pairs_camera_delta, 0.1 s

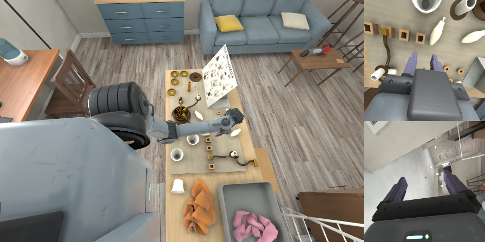R 453 483 29, 98 -11 -14, 16 20 97, 94. L 225 69 876, -23 44 87, -5 -89 45, 36. Base. Head 85 63. Camera 1757, 0 -45 -89

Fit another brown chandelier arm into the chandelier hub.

R: position x=+0 y=+0 z=+0 | L: position x=+0 y=+0 z=+0 rotation rx=+0.0 ry=+0.1 rz=+0.0 | base forward=+0 left=-1 turn_left=+0.0 | head pan=-0.1 tilt=+0.0
